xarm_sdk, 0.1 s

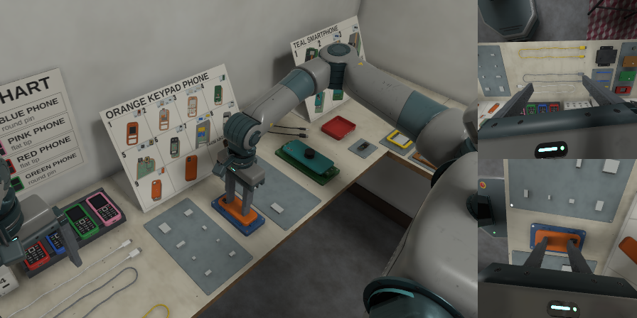R 531 -63 840, 0 0 -100, 99 -12 0, 50. L 575 429 1027, 0 0 -100, 0 100 0, 128. Base. Camera 134 476 1616, 44 -59 -67, -78 -63 4
right.set_servo_cartesian([530.7, -62.9, 840.4, 179.8, 0.2, 82.9])
right.set_gripper_position(332)
left.set_servo_cartesian([575.1, 429.4, 1027.0, -179.9, -0.1, -180.0])
left.set_gripper_position(850)
base.move(0.0, 0.0, 0.0)

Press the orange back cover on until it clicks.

right.set_servo_cartesian([530.8, -63.0, 826.8, 179.9, 0.2, 82.9])
left.set_servo_cartesian([575.1, 429.4, 1026.8, -179.9, -0.1, -180.0])
base.move(0.1, 0.1, 0.0)
